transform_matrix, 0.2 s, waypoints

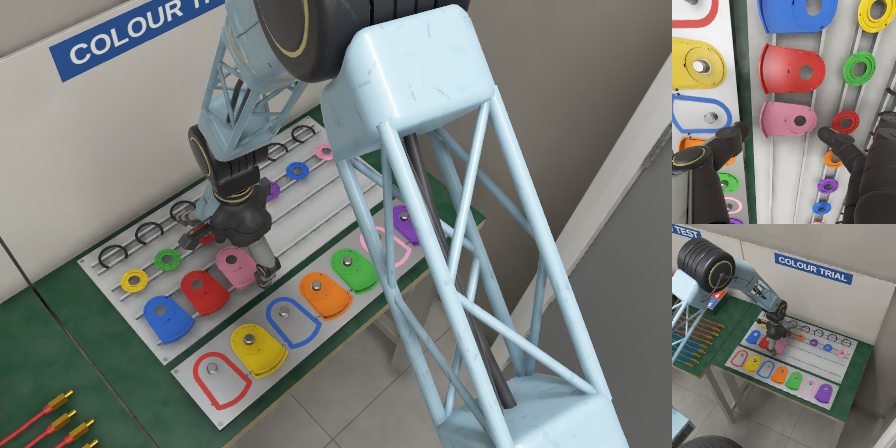R 716 -76 44, 1 0 -100, 99 14 1, 92, tips 0 -59 176, 30 122 159, 0 57 178, -30 125 157. Camera 186 172 951, 44 -38 -81, -58 -81 6
matrix: -0.143 0.990 0.012 0.716 0.990 0.143 -0.002 -0.076 -0.004 0.012 -1.000 0.044; gripper: 0.092; thumb: 0.000 -0.059 0.176; index: 0.030 0.122 0.159; middle: 0.000 0.057 0.178; ring: -0.030 0.125 0.157

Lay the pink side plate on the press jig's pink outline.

matrix: -0.144 0.989 0.020 0.720 0.990 0.144 0.000 -0.074 -0.003 0.019 -1.000 0.040; gripper: 0.093; index: 0.030 0.126 0.156; ring: -0.030 0.124 0.158
